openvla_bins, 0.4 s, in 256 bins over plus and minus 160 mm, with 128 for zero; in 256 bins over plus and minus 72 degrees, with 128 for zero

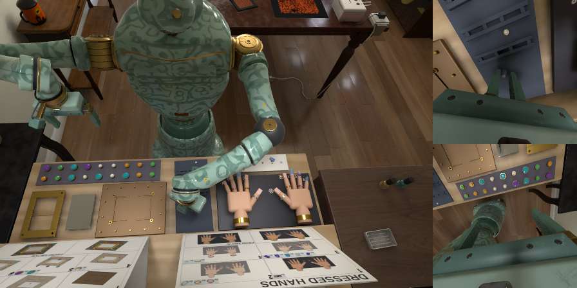R -423 -63 746, -4 46 89, -100 3 -7, 110. L -96 220 872, -5 47 88, 89 43 -18, 19. Base. Camera 1682, 5 -47 -88

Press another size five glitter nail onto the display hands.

128 128 128 128 128 128 255 128 129 131 128 128 128 45 128 128 128
